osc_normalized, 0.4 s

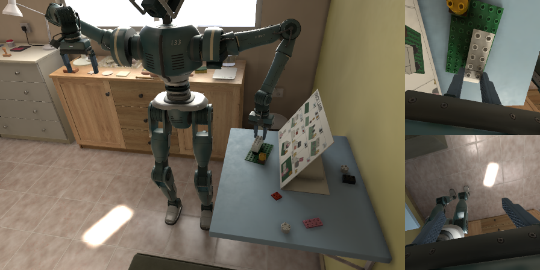R 291 -298 446, 0 0 -100, 0 -100 0, 110. L 129 443 67, 1 1 -100, -27 -96 -1, 30. Base. Camera 1245 417 862, -79 -19 -58, -20 98 -4

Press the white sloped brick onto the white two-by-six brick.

[0.000, 0.000, 0.000, 0.000, 0.000, 0.000, -1.00, -0.003, 0.001, -0.048, 0.000, 0.000, 0.000, 1.00, 0.000, 0.000, 0.000]
